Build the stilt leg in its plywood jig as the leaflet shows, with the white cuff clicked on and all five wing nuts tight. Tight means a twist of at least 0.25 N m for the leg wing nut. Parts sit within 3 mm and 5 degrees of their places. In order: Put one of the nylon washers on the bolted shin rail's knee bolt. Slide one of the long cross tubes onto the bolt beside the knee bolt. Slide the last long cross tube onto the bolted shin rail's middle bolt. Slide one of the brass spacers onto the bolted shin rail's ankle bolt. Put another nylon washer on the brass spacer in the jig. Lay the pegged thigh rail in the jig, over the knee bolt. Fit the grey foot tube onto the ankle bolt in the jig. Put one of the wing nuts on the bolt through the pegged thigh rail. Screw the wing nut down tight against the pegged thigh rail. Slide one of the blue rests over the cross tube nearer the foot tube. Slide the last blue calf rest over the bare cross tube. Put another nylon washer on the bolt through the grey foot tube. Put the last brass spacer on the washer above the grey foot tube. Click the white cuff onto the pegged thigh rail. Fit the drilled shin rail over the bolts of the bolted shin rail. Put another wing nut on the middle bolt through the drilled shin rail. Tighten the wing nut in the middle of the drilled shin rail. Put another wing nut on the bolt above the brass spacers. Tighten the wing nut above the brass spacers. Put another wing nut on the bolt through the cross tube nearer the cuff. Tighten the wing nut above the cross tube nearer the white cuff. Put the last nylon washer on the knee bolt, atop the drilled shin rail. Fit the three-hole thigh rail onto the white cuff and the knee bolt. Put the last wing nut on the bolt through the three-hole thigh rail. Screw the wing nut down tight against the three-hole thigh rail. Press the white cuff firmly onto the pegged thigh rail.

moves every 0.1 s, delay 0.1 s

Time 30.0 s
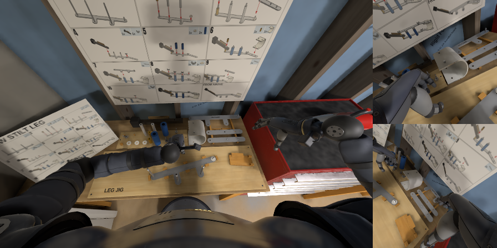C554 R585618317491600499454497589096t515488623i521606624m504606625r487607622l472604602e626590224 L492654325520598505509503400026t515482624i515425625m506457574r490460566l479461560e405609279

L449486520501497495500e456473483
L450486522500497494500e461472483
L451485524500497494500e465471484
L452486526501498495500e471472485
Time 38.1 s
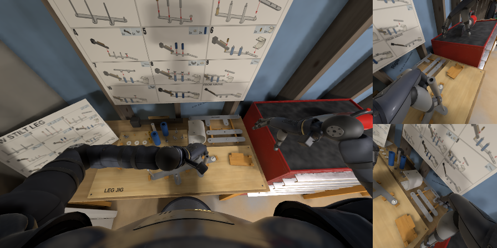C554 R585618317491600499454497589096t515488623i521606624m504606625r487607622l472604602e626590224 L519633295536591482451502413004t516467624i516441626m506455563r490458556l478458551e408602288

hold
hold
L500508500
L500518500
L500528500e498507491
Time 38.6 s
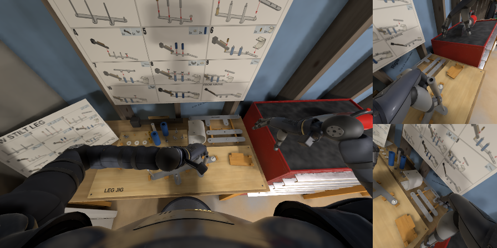C554 R585618317491600499454497589096t515488623i521606624m504606625r487607622l472604602e626590224 L519634295536591482451502413004t516467624i516441626m506455563r490458556l478458551e408603288

L499534500
L499538499
L500539499
L500536500
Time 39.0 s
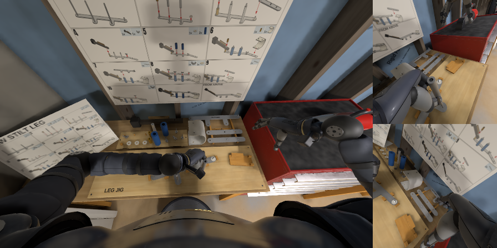C554 R585618317491600499454497589096t515488623i521606624m504606625r487607622l472604602e626590224 L519649295536591481451502413004t516467624i516441626m506455563r490458556l478458551e407607283

L500533500e502508491
L500526500
L500517500
L499509500
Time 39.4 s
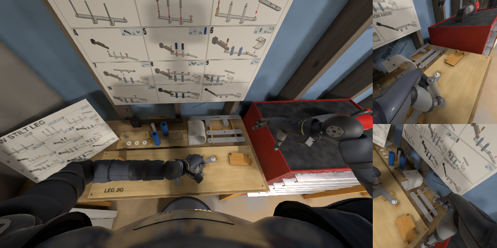C554 R585618317491600499454497589096t515488623i521606624m504606625r487607622l472604602e626590224 L519663295536591481451502413004t516467624i516441626m506455563r490458556l478458551e408611278

L499503500
hold
hold
Lt502491497i501509497
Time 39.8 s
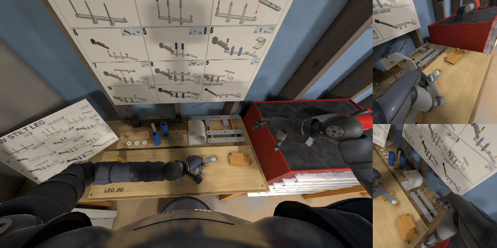C554 R585618317491600499454497589096t515488623i521606624m504606625r487607622l472604602e626590224 L519665295536591482451502413004t516467624i516441626m506455563r490458556l478458551e408612277

L500499500t499500500i500501500
Lt500501500i500498500
Lt500502500i500497500
Lt501503500i500497500
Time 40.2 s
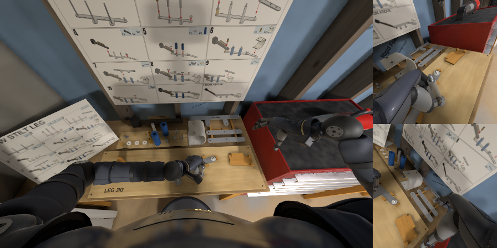C554 R585618317491600499454497589096t515488623i521606624m504606625r487607622l472604602e626590224 L519665295536591482451502413007t515469624i516439626m506455563r490458556l478458551e408612277

Lt500507500i499492500m500500502r500501502l500501501
Lt500507500i499491500m500500504r501503503l501503503
Lt499505500m500501504r500501506l500501504
Lm500501508r500501504l501501503
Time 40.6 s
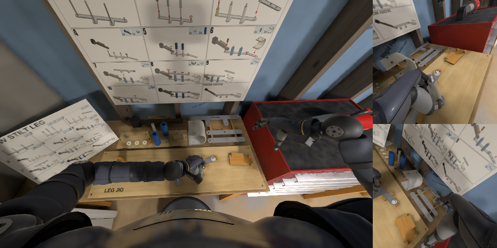C554 R585618317491600499454497589096t515488623i521606624m504606625r487607622l472604602e626590224 L519665295536591482451502413018t516476624i516431626m506455566r490460559l478460553e408612277

Ll501500505
Lm500500505r500500502
Lr500500502l500500504
Lr500500502l500500502
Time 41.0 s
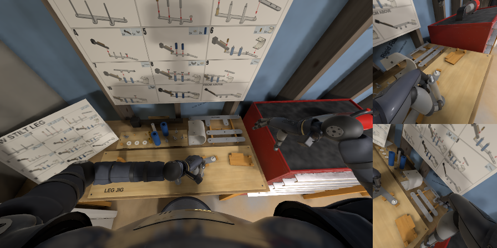C554 R585618317491600499454497589096t515488623i521606624m504606625r487607622l472604602e626590224 L519665295536591482451502413020t515477624i515429626m507456573r490460563l479461558e408612277

Lm500500501r500500502
L499494500r500500502
L496485501
L488479507
L477477513500499500500
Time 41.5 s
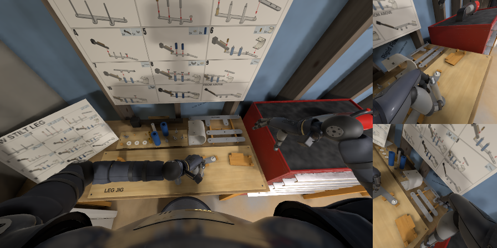C554 R585618317491600499454497589096t515488623i521606624m504606625r487607622l472604602e626590224 L518662295536591482451502413020t515478624i515429626m507457574r490460566l479461560e407611278

L466479518e469474504
L459482521500499500500e464469501
L456485523500499500500e463466498
L455488524500498499500e465466494
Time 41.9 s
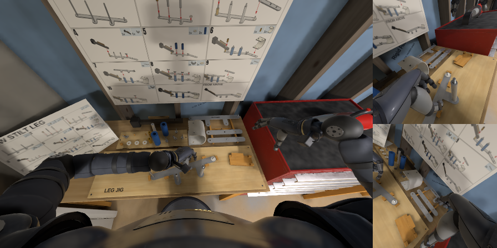C554 R585618317491600499454497589096t515488623i521606624m504606625r487607622l472604602e626590224 L505653303536591482452502412020t515478624i515429626m507457574r490460566l479461560e395600279

L456489525
L457489527499499500500
L458490530500498500500
L460490533500498500500
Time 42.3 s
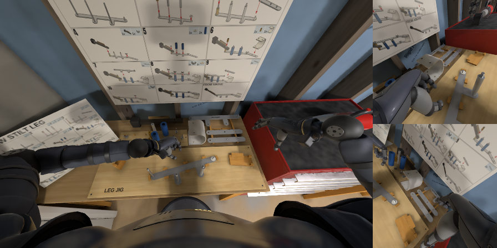C554 R585618317491600499454497589096t515488623i521606624m504606625r487607622l472604602e626590224 L485648314537591483454502411020t515478624i515429626m507457574r490460566l479461560e381585277

L463489535500498500500
L465489537
L467490538500499499500e496468509
L469489541499498499500e500473511
